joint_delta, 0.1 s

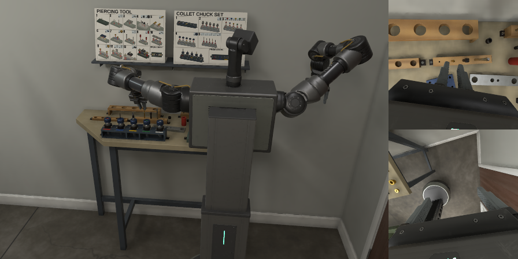R joints -32 131 31 111 -69 28 138, 452 -443 289, 0 0 -100, 0 -100 0, 110. L joints 96 58 -115 70 -47 10 -88, 638 541 110, 41 -11 -90, -25 -97 0, 20. Torso joints 835. Base. Camera -1379 35 1032, 88 8 -46, 10 -100 1

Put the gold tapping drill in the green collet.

R499501500498500500499500 L480485500476516506498500 B500500500
